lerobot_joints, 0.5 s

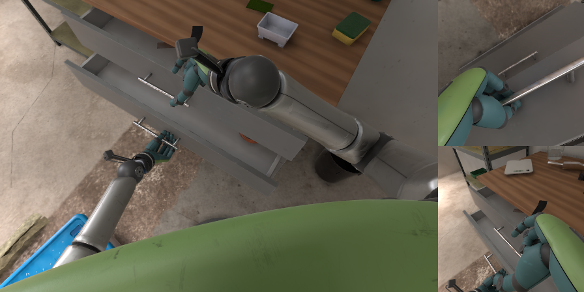R joints 27 27 -45 135 16 -82 89, 442 2 1010, 13 65 -75, 98 -20 0, 47, tips 15 4 124, 15 89 124, 6 44 74, -10 41 66, -22 39 59. L joints 3 15 -30 73 43 -20 146, 525 86 653, 80 -59 -3, 2 -2 100, 0, tips 14 -48 121, 22 -51 125, 4 -49 123, -12 -48 119, -27 -50 109. Camera 107 -14 1427, 39 -9 -92, -23 -97 0
{"right_j1.pos": 27.3, "right_j2.pos": 27.0, "right_j3.pos": -45.3, "right_j4.pos": 134.7, "right_j5.pos": 16.2, "right_j6.pos": -81.9, "right_j7.pos": 89.1, "right_grip.pos": 49, "right_thumb_x.pos": 15.0, "right_thumb_y.pos": 4.4, "right_thumb_z.pos": 123.6, "right_index_x.pos": 15.4, "right_index_y.pos": 89.3, "right_index_z.pos": 123.7, "right_middle_x.pos": 6.2, "right_middle_y.pos": 43.8, "right_middle_z.pos": 73.9, "right_ring_x.pos": -9.8, "right_ring_y.pos": 40.6, "right_ring_z.pos": 65.8, "right_little_x.pos": -21.6, "right_little_y.pos": 39.1, "right_little_z.pos": 59.1, "left_j1.pos": 3.3, "left_j2.pos": 15.3, "left_j3.pos": -30.3, "left_j4.pos": 72.9, "left_j5.pos": 43.2, "left_j6.pos": -20.2, "left_j7.pos": 146.4, "left_grip.pos": 0, "left_thumb_x.pos": 14.5, "left_thumb_y.pos": -48.1, "left_thumb_z.pos": 120.6, "left_index_x.pos": 22.4, "left_index_y.pos": -50.7, "left_index_z.pos": 124.9, "left_middle_x.pos": 4.5, "left_middle_y.pos": -48.8, "left_middle_z.pos": 122.6, "left_ring_x.pos": -11.7, "left_ring_y.pos": -47.7, "left_ring_z.pos": 119.3, "left_little_x.pos": -27.3, "left_little_y.pos": -49.9, "left_little_z.pos": 109.2}

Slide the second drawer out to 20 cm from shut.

{"right_j1.pos": 27.3, "right_j2.pos": 27.0, "right_j3.pos": -45.3, "right_j4.pos": 134.7, "right_j5.pos": 16.2, "right_j6.pos": -81.9, "right_j7.pos": 89.1, "right_grip.pos": 50, "right_thumb_x.pos": 15.8, "right_thumb_y.pos": 4.4, "right_thumb_z.pos": 123.6, "right_index_x.pos": 15.6, "right_index_y.pos": 89.4, "right_index_z.pos": 124.2, "right_middle_x.pos": 6.2, "right_middle_y.pos": 43.8, "right_middle_z.pos": 74.0, "right_ring_x.pos": -9.6, "right_ring_y.pos": 40.6, "right_ring_z.pos": 65.1, "right_little_x.pos": -21.4, "right_little_y.pos": 39.1, "right_little_z.pos": 59.1, "left_j1.pos": 3.1, "left_j2.pos": 15.5, "left_j3.pos": -30.4, "left_j4.pos": 72.9, "left_j5.pos": 43.6, "left_j6.pos": -20.0, "left_j7.pos": 146.3, "left_grip.pos": 35, "left_thumb_x.pos": 14.9, "left_thumb_y.pos": -19.7, "left_thumb_z.pos": 124.4, "left_index_x.pos": 21.8, "left_index_y.pos": -70.2, "left_index_z.pos": 125.7, "left_middle_x.pos": 4.1, "left_middle_y.pos": -68.3, "left_middle_z.pos": 125.0, "left_ring_x.pos": -12.6, "left_ring_y.pos": -70.2, "left_ring_z.pos": 121.6, "left_little_x.pos": -28.6, "left_little_y.pos": -71.5, "left_little_z.pos": 109.4}
